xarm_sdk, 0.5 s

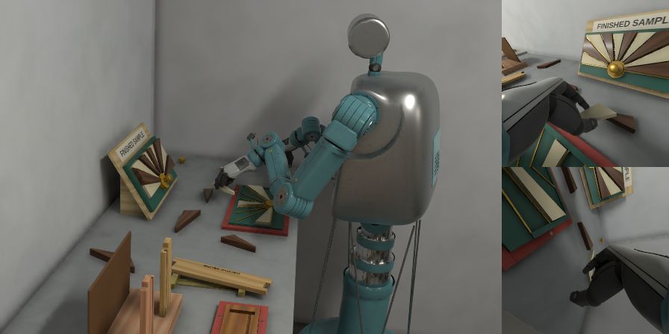R 423 -188 834, 14 -48 -87, 96 29 -1, 29, tips 15 16 125, 15 77 126, 6 44 74. L 517 111 831, 52 -17 -84, -32 -95 0, 11, tips 15 -29 124, 15 -67 125, 7 -44 66. Base. Camera -238 1701 1529, 36 -87 -34, -91 -40 7
right.set_servo_cartesian([422.9, -187.9, 833.8, -179.5, 29.9, 106.9])
right.set_gripper_position(255)
right.move_thumb(15.1, 16.4, 124.6)
right.move_index(15.0, 76.9, 125.7)
right.move_middle(6.4, 43.6, 74.2)
left.set_servo_cartesian([516.8, 111.5, 831.2, -179.9, -33.3, -18.7])
left.set_gripper_position(99)
left.move_thumb(15.2, -29.1, 123.9)
left.move_index(15.4, -66.6, 125.0)
left.move_middle(6.7, -43.9, 66.0)
base.move(0.0, 0.0, 0.0)

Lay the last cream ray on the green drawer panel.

right.set_servo_cartesian([422.8, -187.3, 834.1, -179.5, 30.0, 106.9])
right.move_thumb(15.0, 16.5, 124.7)
right.move_index(15.0, 76.4, 125.7)
right.move_middle(6.4, 43.6, 74.3)
left.set_servo_cartesian([516.7, 112.3, 831.4, -180.0, -33.3, -18.6])
left.set_gripper_position(0)
left.move_thumb(15.3, -32.7, 123.0)
left.move_index(15.8, -62.9, 124.2)
left.move_middle(6.8, -43.9, 66.2)
base.move(-1.1, -3.0, -1.6)
